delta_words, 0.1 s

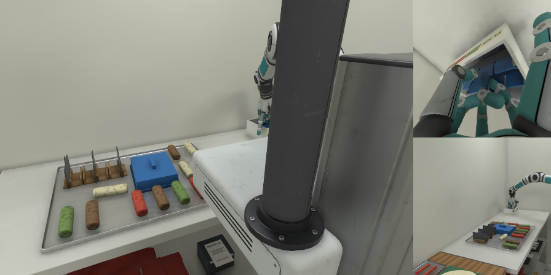R 325 420 1198, 28 93 24, -51 -7 86, 21, tips 0 -19 146, 111 -36 130, 11 15 147, -10 14 147, 20 6 93. Base. Camera 1375, 0 39 92, 100 0 0

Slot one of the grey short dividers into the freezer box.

R right 0 open 1i500500500m500501500r499501500l500500500 B500500500
